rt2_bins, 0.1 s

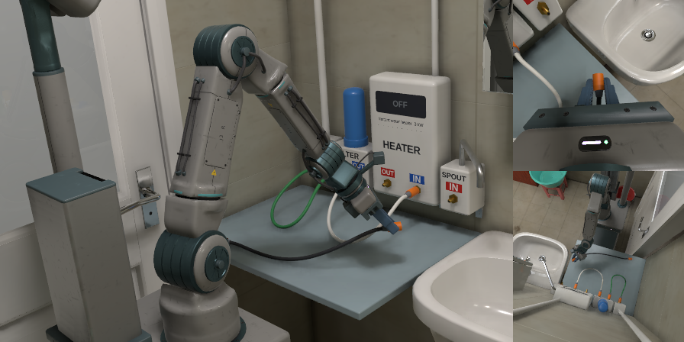R 546 -80 929, 49 -39 -78, -63 -78 -1, 20. Camera -555 -928 1558, 61 72 -33, 74 -67 -10

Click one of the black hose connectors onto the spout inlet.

0 140 125 129 128 129 144 255
